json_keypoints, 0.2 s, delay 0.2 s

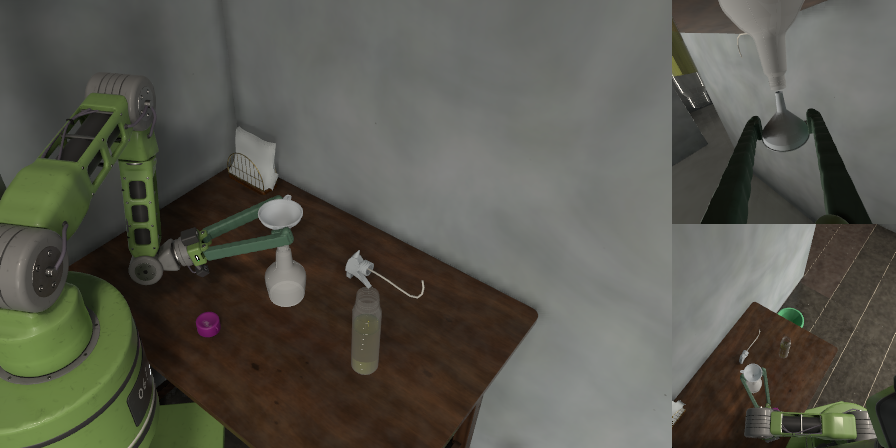R 473 373 249, 97 11 23, -11 99 1, 92. Camera 489 -709 1170, 8 75 -66, 99 -10 0
{"arm": {"points": [357.4, 360.1, 221.5, 479.6, 316.9, 249.1, 467.2, 428.6, 249.7]}}

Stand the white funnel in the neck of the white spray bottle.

{"arm": {"points": [356.6, 361.7, 191.5, 478.5, 319.6, 217.3, 467.6, 427.0, 218.2]}}
